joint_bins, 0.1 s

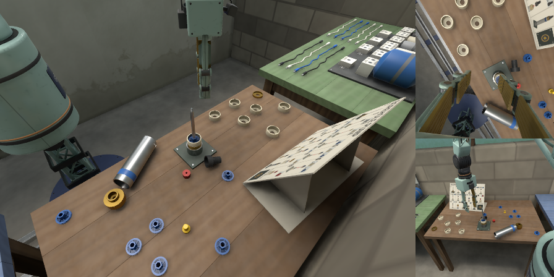R joints 46 40 119 -2 21 -8, 487 -474 242, -1 0 -100, -58 -81 1, 69. Torso joints 252. Camera 136 -888 584, 44 50 -74, 75 -67 0

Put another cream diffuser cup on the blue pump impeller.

124 134 125 130 125 135 102 128
